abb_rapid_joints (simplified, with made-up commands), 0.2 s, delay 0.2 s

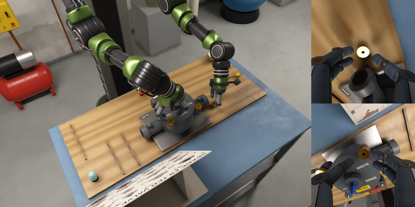R joints -10 27 74 34 -79 122, 651 -63 185, 0 1 -100, -38 -93 -1, 34, tips 0 -26 146, 12 25 147, -12 25 146. L joints 3 15 70 27 -54 134, 614 204 55, 0 0 -100, 84 -55 0, 36, tips 0 27 145, 12 -26 146, -12 -26 147. Torso joints 755. Base. Camera 1060 -338 903, -54 28 -79, 52 86 -5
T_ROB_R: MoveAbsJ [-9.6,27.1,74.0,34.1,-79.1,121.8], v10, fine, tool0;
T_ROB_R: g_MoveTo 33.8;
T_ROB_R: Set_thumb [0.0,-26.0,145.7];
T_ROB_R: Set_index [11.5,24.6,146.6];
T_ROB_R: Set_middle [-11.5,25.3,146.4];
T_ROB_L: MoveAbsJ [2.5,15.1,70.3,27.3,-54.5,134.3], v10, fine, tool0;
T_ROB_L: g_MoveTo 36.1;
T_ROB_L: Set_thumb [0.0,27.1,145.1];
T_ROB_L: Set_index [11.5,-26.0,146.5];
T_ROB_L: Set_middle [-11.5,-26.1,146.7];
Set_torso [754.9];
Set_base [0.0,0.0,0.0];

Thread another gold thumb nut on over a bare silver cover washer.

T_ROB_R: MoveAbsJ [-9.6,27.1,74.1,34.1,-79.1,121.8], v10, fine, tool0;
T_ROB_R: Set_thumb [0.0,-25.7,145.6];
T_ROB_R: Set_index [11.5,24.1,146.1];
T_ROB_R: Set_middle [-11.5,25.5,146.3];
T_ROB_L: MoveAbsJ [2.5,16.0,65.2,28.8,-50.6,131.9], v150, fine, tool0;
T_ROB_L: g_MoveTo 27.2;
T_ROB_L: Set_thumb [0.0,23.6,145.1];
T_ROB_L: Set_index [11.5,-21.5,146.5];
T_ROB_L: Set_middle [-11.5,-21.6,146.7];
Set_base [-0.1,0.0,0.0];
